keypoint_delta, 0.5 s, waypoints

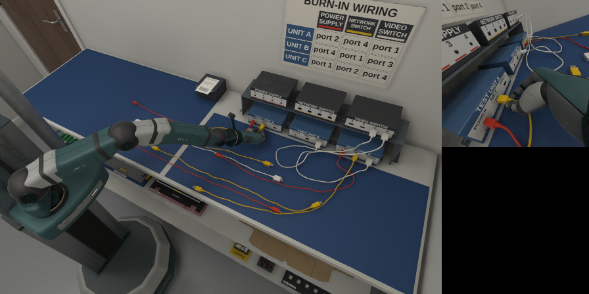R 83 931 810, 36 50 79, 86 15 -49, 0, tips 15 35 124, 16 56 126, 6 44 74. Base. Camera 1819, -8 78 62, 100 10 0

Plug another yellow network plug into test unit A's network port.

R501499512493499504501501500t502522492i504477490m500500496 B500500499
